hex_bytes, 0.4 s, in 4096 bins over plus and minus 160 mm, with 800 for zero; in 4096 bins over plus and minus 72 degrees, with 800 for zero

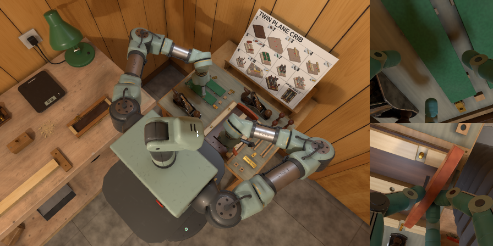R 200 1049 336, 6 100 3, -83 6 -55, 9, tips 0 -17 146, 8 7 144, -8 7 144. L 78 1094 661, 0 100 -1, 69 0 72, 80, tips 0 48 147, 42 -24 147, -41 -24 147. Base. Camera 1153, 0 92 39, 100 0 0

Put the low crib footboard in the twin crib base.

69A82D99B8107F571CFFF8008008008008008008008008008017FC7FE8008008006F6800800800800800800800800800800800800
